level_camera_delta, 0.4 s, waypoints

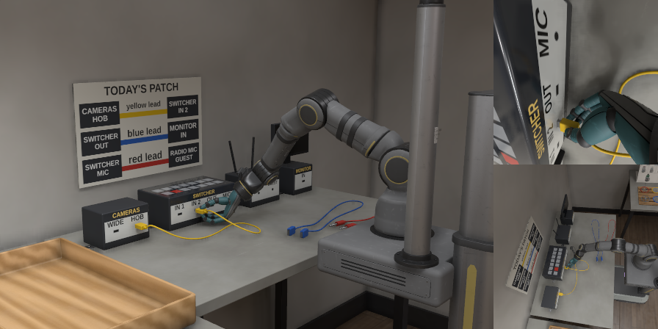R -128 476 1678, -99 4 -12, 5 100 -1, 6, tips 11 30 104, 20 49 105, 5 49 104. Base. Camera 522, 0 20 98, 100 0 0

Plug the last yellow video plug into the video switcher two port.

R492497507501501501494t504520492i498490496m500490495
